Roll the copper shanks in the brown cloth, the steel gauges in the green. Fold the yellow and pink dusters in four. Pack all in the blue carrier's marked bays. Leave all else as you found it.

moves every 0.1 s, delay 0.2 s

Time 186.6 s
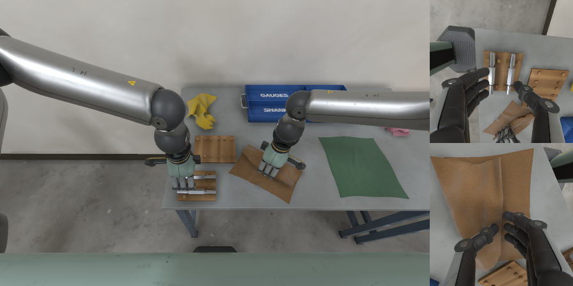C555 R553659332496600494442493419007t500487645i523512647m500511647r477511647e614556304 L478637317500600508500492600043t500531645i523470647m500470647r477470647e413536317 E500554

R500498499500500500500
Rt500498501
hold
hold
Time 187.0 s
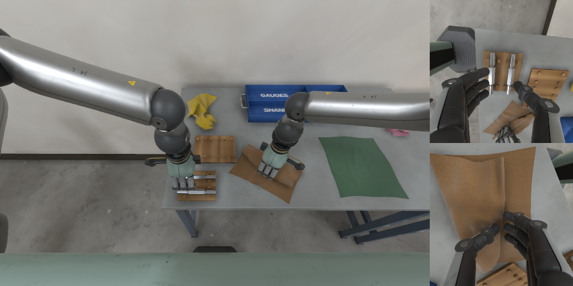C555 R553659332496600494443493418006t500488644i523512647m500511647r477511647e614556305 L478637317500600508500492600043t500531645i523470647m500470647r477470647e413536317 E500554

hold
hold
hold
hold
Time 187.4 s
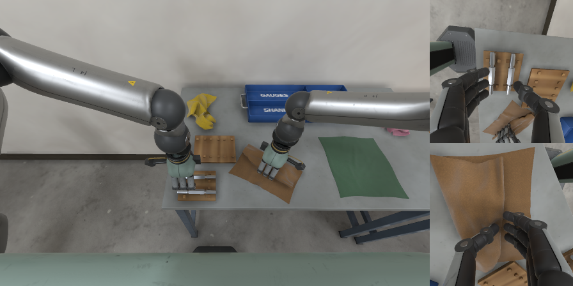C555 R553659332496600494443493418007t500487645i523512647m500511647r477511647e614556305 L478637317500600508500492600043t500531645i523470647m500470647r477470647e413536317 E500554

hold
hold
R501499501500499499500
R502499503
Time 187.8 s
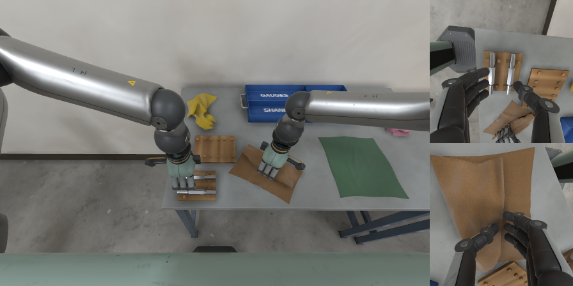C555 R553659332496600494443493418007t500487645i523512647m500511647r477511647e614556304 L478637317500600508500492600043t500531645i523470647m500470647r477470647e413536317 E500554

R503499504
R504499505
R505499506
R504499506
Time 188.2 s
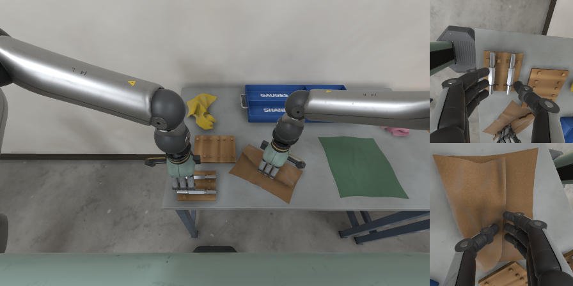C555 R554659334497600494443493418006t500488645i523512647m500511647r477511647e614556305 L478637317500600508500492600043t500531645i523470647m500470647r477470647e413536317 E500554

R504500505
R504500506t500497501
R505500506
R505500506t500495502
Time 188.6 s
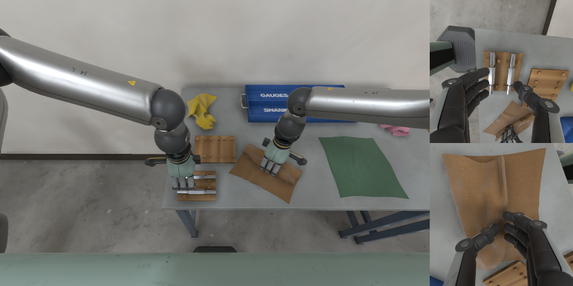C555 R556659337497600494443493418004t500489644i523512647m500511647r477511647e614555305 L478637317500600508500492600043t500531645i523470647m500470647r477470647e413536317 E500554

R505500506
R505500506t500494502
R505501507t500493503
R505501507t500493503
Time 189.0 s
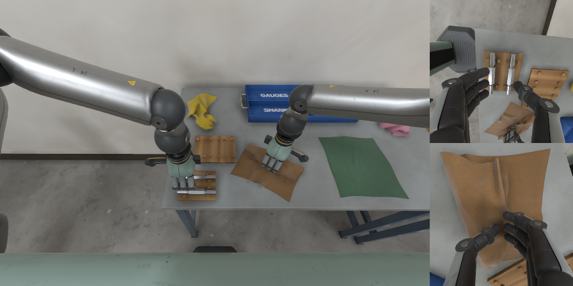C555 R559658340497600494443493418004t500490644i523512647m500511647r477511647e614555305 L478637317500600508500492600043t500531645i523470647m500470647r477470647e413536317 E500554

R504502505t500493503
R504502505t500494502
R504499505t500499500
R504499506t500499500
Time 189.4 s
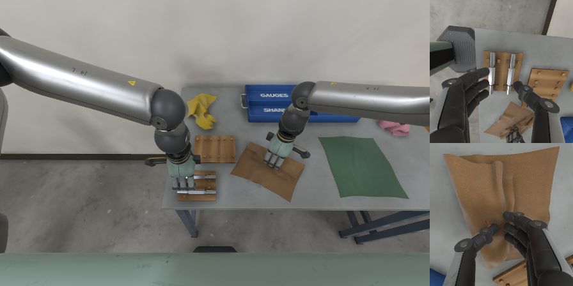C555 R561659343497600494443493418009t500485646i523512647m500511647r477511647e614555305 L478637317500600508500492600043t500531645i523470647m500470647r477470647e413536317 E500554

R504500506i500500499
R504500505t500499500i500499499
R504500505t500499500
R504500505
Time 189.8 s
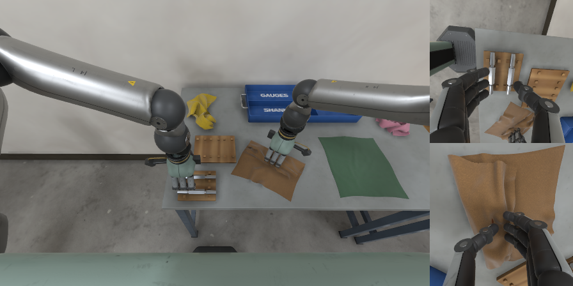C555 R563658346497600494443493418007t500486645i523512647m500511647r477511647e613555305 L478637317500600508500492600043t500531645i523470647m500470647r477470647e413536317 E500554

R504501505
R503501504t500498501
R502501502
R502502502
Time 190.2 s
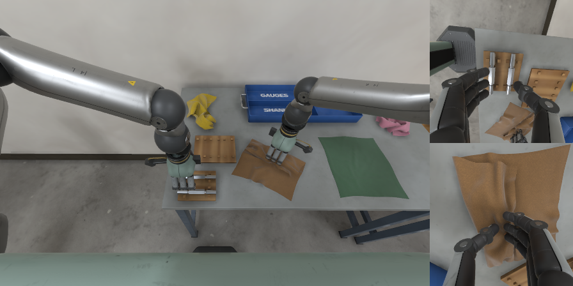C555 R564658348497600494443493418007t500487644i523512646m500511647r477512647e613555306 L478637317500600508500492600043t500531645i523470647m500470647r477470647e413536317 E500554

R502502502
R502502502
Ri500499501
R501502499t500498502
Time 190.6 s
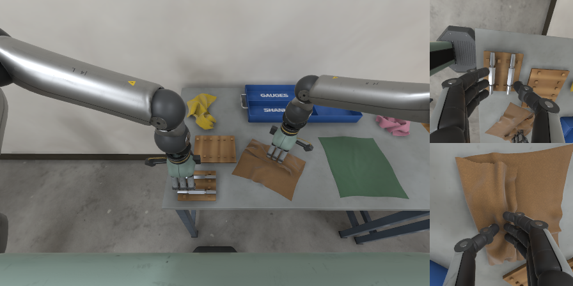C555 R565658350497600494443493418007t500487644i523511646m500511647r477512647e613555306 L478637317500600508500492600043t500531645i523470647m500470647r477470647e413536317 E500554

hold
Ri500501501
Ri500501501
hold
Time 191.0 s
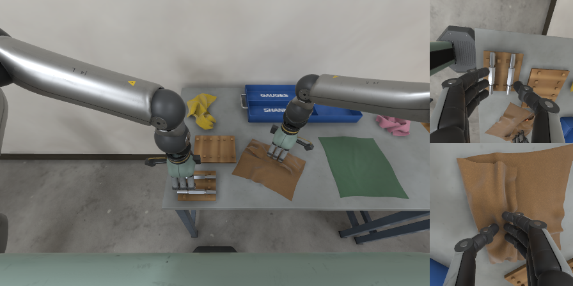C555 R566658350497600494443494418007t500486645i523510646m500511647r477512647e613554306 L478637317500600508500492600043t500531645i523470647m500470647r477470647e413536317 E500554

Rt500499500i500501501
hold
Ri500502501
hold
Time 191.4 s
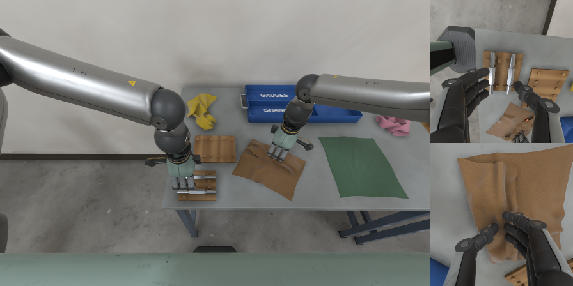C555 R566658350497600495443494418007t500486646i523511647m500511647r477512647e613554306 L478637317500600508500492600043t500531645i523470647m500470647r477470647e413536317 E500554

R500500497
R499496497500499501500
R499492496500498501500t500500499i500502501
R498491496500497501500i500501500
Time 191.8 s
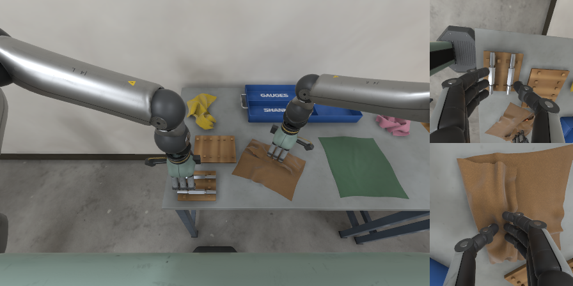C555 R566658350497600494443493418008t500486645i523511647m500511647r477512647e613554306 L478637317500600508500492600043t500531645i523470647m500470647r477470647e413536317 E500554

R496494495500497501500i500500499
R494496494500497500500t500501500i500499499
R492498493500496500500
R489499492500496500500
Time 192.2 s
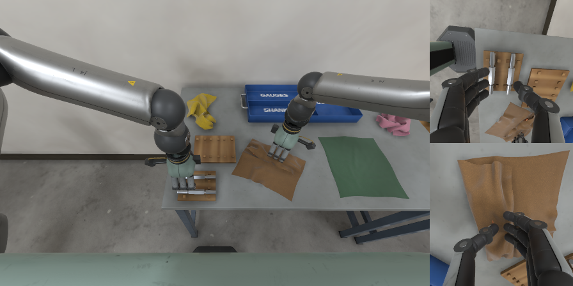C555 R565655349495600494446492416007t500486645i523512647m500511647r477512647e614553305 L478637317500600508500492600043t500531645i523470647m500470647r477470647e413535317 E500554

R488499491500497500500
R488499491500497500500
R488499491500497500500e493498506
R489499491500498500500
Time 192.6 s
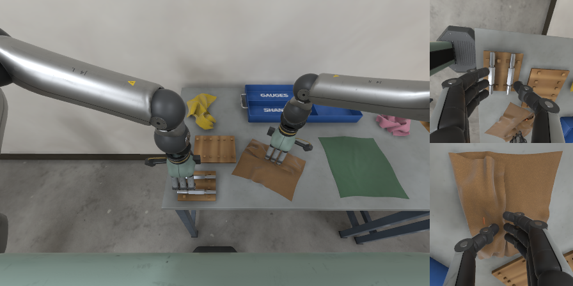C555 R561655346496600494451492413007t500487645i523512647m500511647r477512647e613553305 L478637317500600508500492600043t500531645i523470647m500470647r477470647e413535317 E500554

R491499493500498500500
R494501494
R497503496
R498508497
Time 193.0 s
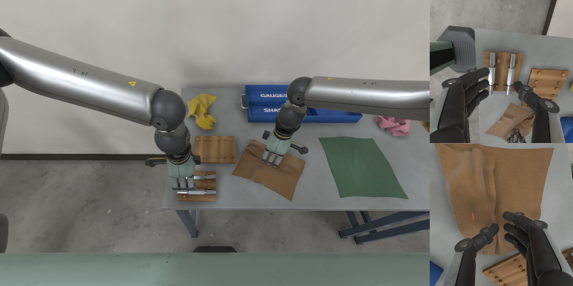C555 R556655342496600493454492411007t500487645i523512647m500511647r477512647e611553307 L478637317500600508500492600043t500531645i523470647m500470647r477470647e413536317 E500554

R499508498
hold
hold
hold
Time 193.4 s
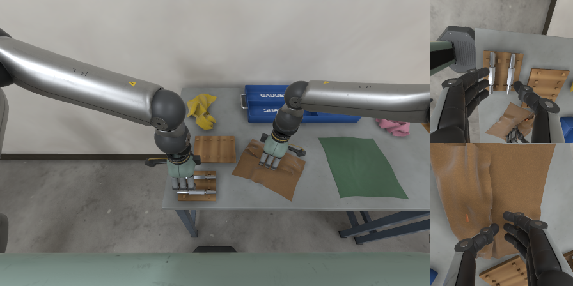C555 R555658342496600493455492411007t500487645i523512647m500511647r477512647e611554307 L478637317500600508500492600043t500531645i523470647m500470647r477470647e413536317 E500554

hold
R499501499
R499503499
R500504499
R500503499
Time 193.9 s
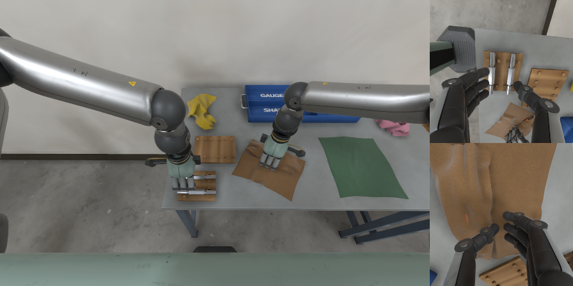C555 R555659342496600493455492411007t500487645i523512647m500511647r477512647e611555307 L478637317500600508500492600043t500531645i523470647m500470647r477470647e413536317 E500554

R499502500501499499500
hold
hold
hold
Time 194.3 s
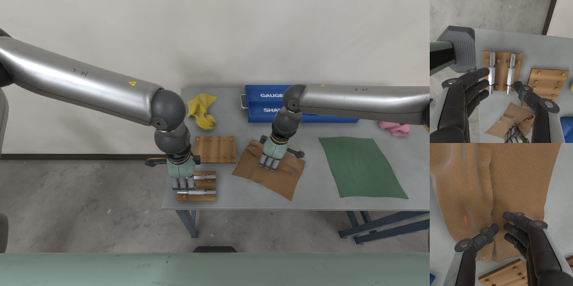C555 R555660342497600494455493411007t500487645i523512647m500511647r477512647e610556307 L478637317500600508500492600043t500531645i523470647m500470647r477470647e413536317 E500554

R501499500
R502498501500501501500
R504497503
R505497504
R504498505
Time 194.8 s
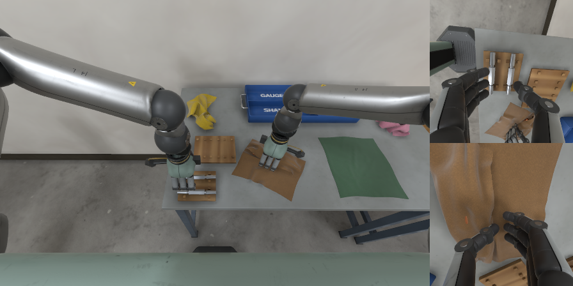C555 R556660342497600494455493411007t500487645i523512647m500511647r477512647e610556307 L478637317500600508500492600043t500531645i523470647m500470647r477470647e413536317 E500554

R504498505
R504498505
R504499505t500499500
R504500505
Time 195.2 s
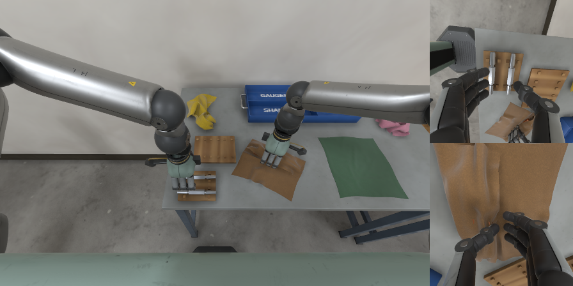C555 R558659345496600494454493411006t500487645i523512647m500511647r477512647e611555307 L478637317500600508500492600043t500531645i523470647m500470647r477470647e413536317 E500554

R503500505
R503499506t500498501
R504499506t500497502
R503500505t500496502
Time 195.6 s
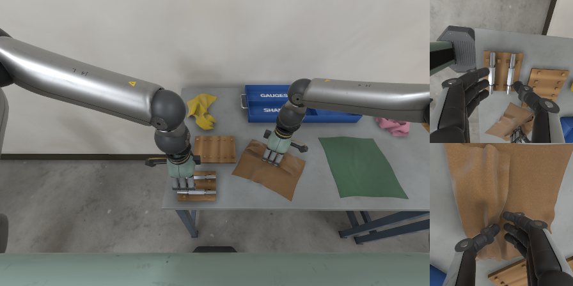C555 R560659347496600494455493411005t500489644i523512647m500511647r477512647e611555307 L478637317500600508500492600043t500531645i523470647m500470647r477470647e413536317 E500554

R502500504t500495502
R502500503t500494503
R501501502t500493503
Rt500492503
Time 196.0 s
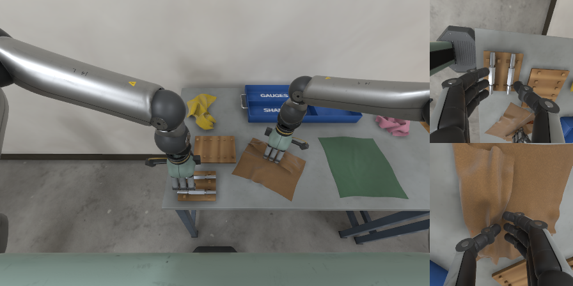C555 R561659350496600494454493411003t500490644i523512647m500511647r477512647e610555308 L478637317500600508500492600043t500531645i523470647m500470647r477470647e413536317 E500554

hold
Rt500491503
hold
Rt500491503
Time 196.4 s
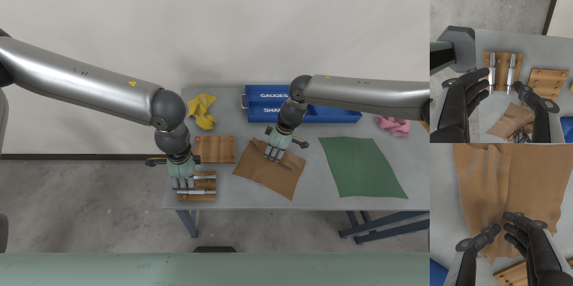C555 R561659351496600494454493411004t500489644i523512647m500511647r477512647e610555308 L478637317500600508500492600043t500531645i523470647m500470647r477470647e413536317 E500554

R500502499t500490503
R500496499t500490503i500501500m500501500r500501500
R501489498t500490503
R501486496500500499500t500494501i500503500m500503500r500503500
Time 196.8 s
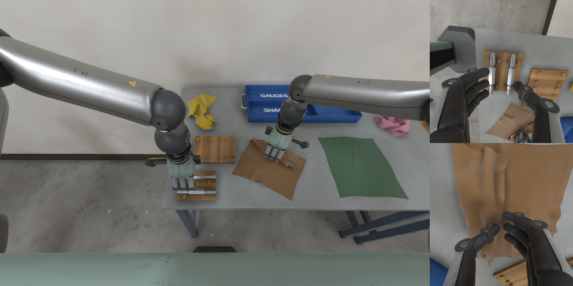C555 R561658351496600494454493411006t500488644i523512647m500511647r477512647e610555308 L478637317500600508500492600043t500531645i523470647m500470647r477470647e413536317 E500554

R501487494t500503499i500501500m500501500r500501500
R502489489501500499500t500502498i500504500m500504500r500504500
R504491485502500499500t500504498i500501500m500501500r500501500
R506492482t500499499i500504500m500504500r500504500
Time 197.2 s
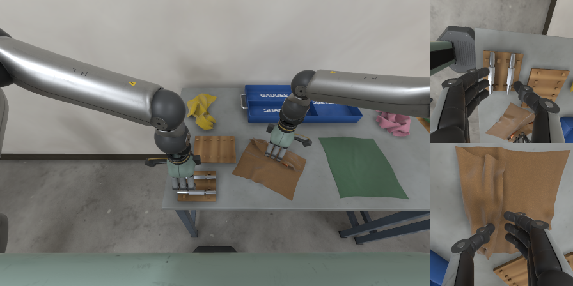C555 R562654349497600494454493411016t500479647i523514647m500513647r477513647e611552307 L478637317500600508500492600043t500531645i523470647m500470647r477470647e413536317 E500554

R507492479501500500500t500501500i500501500m500501500r500501500
R507493477501500499500t500497500i500504500m500504500r500504500e513495489
R507493475502500499500t500499500i500501500m500501500r500501500e513494487
R507494475t500496500i500504500m500504500r500504500
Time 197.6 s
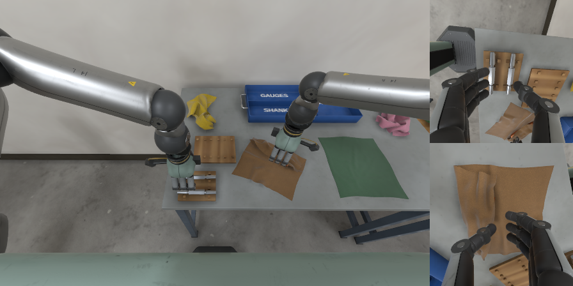C555 R565650342498600496454496411017t500482645i523516647m500516647r477516647e618551302 L478637317500600508500492600043t500531645i523470647m500470647r477470647e413536317 E500554

R506495476501500499500t500499500i500501500m500501500r500501500
R506497478501500499500t500497500i500503500m500503500r500503500
R505496482t500499500i500500499m500501500r500501500
R504497486t500496500i500503500m500504500r500504500
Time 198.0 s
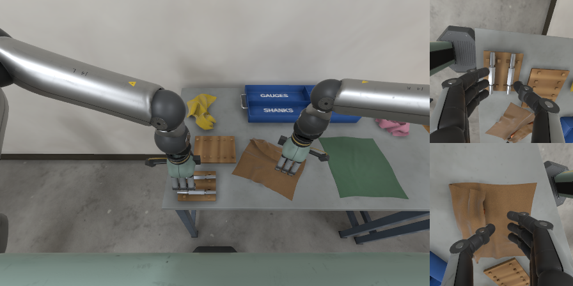C555 R568648332499600499454499411022t500479645i523519647m500519647r477519647e624549296 L478637317500600508500492600043t500531645i523470647m500470647r477470647e413536317 E500554

R502498490t500494500i500506500m500506500r500506500
R501499494501500499500t500491500i500509501m500508500r500508500
Ri500507500
R499499499500500500500m500504500r500504500
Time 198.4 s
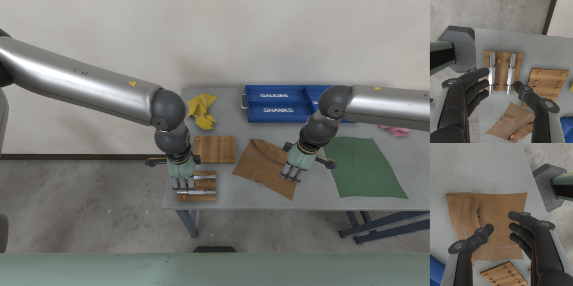C555 R570647326500600500454499411028t500476645i523522646m500522647r477522647e627549292 L478637317500600508500492600043t500531645i523470647m500470647r477470647e413536317 E500554

hold
hold
B502499494
B506495481
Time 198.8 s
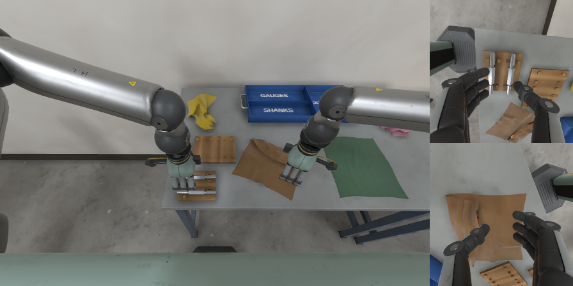C555 R570647326500600500454500411041t500469645i523528646m500528647r477529647e628549291 L478637317500600508500492600043t500531645i523470647m500470647r477470647e413536317 E500554

B510491465
B514488450
B517485440
B519483434
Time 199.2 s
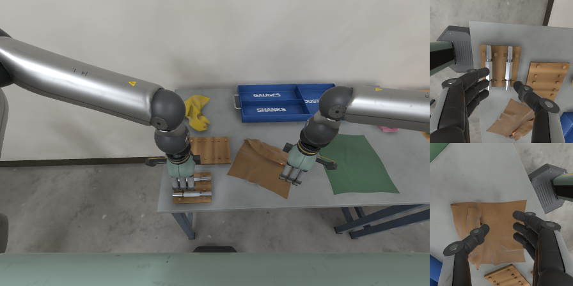C555 R570647326501600500454500411042t500469645i523529646m500529647r477529647e629549292 L479637317501600509500491600043t500531645i523470647m500470647r477470647e414536318 E500554

B519483434
B517485438
B514488449
B510491461
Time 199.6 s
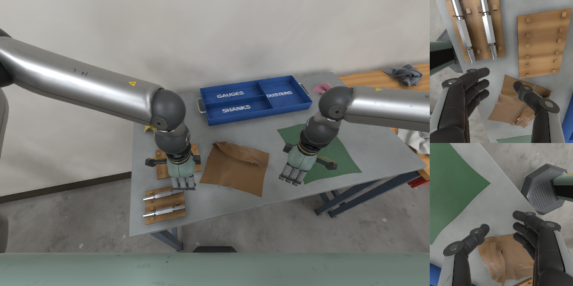C555 R570647325500600500454500411042t500469645i523529646m500529647r477529647e628549291 L478637317500600508500492600043t500531645i523470647m500470647r477470647e412536316 E500554

B506495479
hold
hold
hold
